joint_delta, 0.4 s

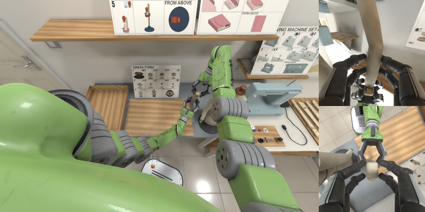R joints -14 55 16 30 131 146 52, 622 -23 1076, -23 10 -97, 8 99 8, 30, tips 18 -22 147, 18 24 147, -18 24 146, -18 -24 147. L joints -31 11 -5 59 -132 -49 71, 625 -16 977, 97 -14 19, 14 99 0, 23, tips 18 20 145, 18 -20 146, -18 -19 146, -18 22 146. Torso joints 832. Base. Camera 98 27 1664, 48 21 -85, 40 -92 0

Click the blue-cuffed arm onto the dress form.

R500500500500500500500480t500519493i500475491m500476491r500525491 L500500500500500500500485t500474487i500535482m500537480r500461479 B500500500
